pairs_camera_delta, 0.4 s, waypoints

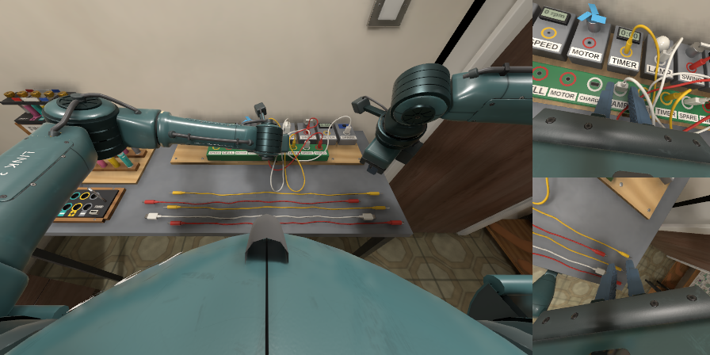R 258 -29 442, 24 39 89, 67 -73 14, 17. L 5 -104 607, 1 -12 99, 100 1 -1, 24. Base. Head 0 52. Camera 474, 0 -62 -79

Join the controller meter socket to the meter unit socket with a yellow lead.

R: position x=+0 y=+0 z=-1 rotation rx=+0.2 ry=-0.2 rz=+0.0 | L: position x=+0 y=-2 z=-3 rotation rx=+0.5 ry=+0.5 rz=+0.1 grip=+7 | base forward=+0 left=+0 turn_left=+0.0 | head pan=+0.1 tilt=-0.3
